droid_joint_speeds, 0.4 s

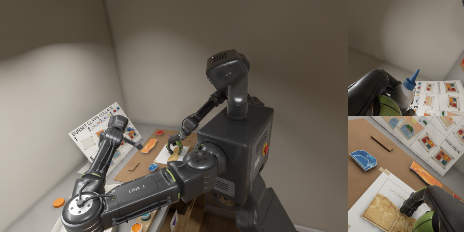R joints 91 51 -119 121 35 -51 79, 447 -162 20, 0 1 -100, 96 27 0, 33, tips 15 22 125, 23 69 126, 7 71 125, -10 43 56, -22 42 50. L joints 92 66 -84 122 60 -22 3, 518 133 304, 71 -24 -66, -23 81 -54, 5, tips 15 -33 124, 20 -55 125, 4 -52 124, -13 -52 121, -27 -60 109. Torso joints 451. Base. Camera -222 634 769, 57 -69 -44, -80 -60 -9

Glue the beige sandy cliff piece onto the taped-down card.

[0.00, 0.00, 0.00, 0.01, 0.00, -0.01, 0.00, 0.51, -0.002, -0.034, 0.003, 0.001, 0.031, 0.002, 0.000, 0.022, 0.002, 0.000, -0.004, 0.017, 0.000, -0.006, 0.017, 0.00, 0.00, 0.00, 0.00, 0.00, 0.00, 0.00, 1.00, 0.000, 0.000, 0.000, 0.000, 0.000, 0.000, 0.000, 0.000, 0.000, 0.000, 0.000, 0.000, 0.000, 0.000, 0.000, 0.001, 0.000, 0.000, 0.000]
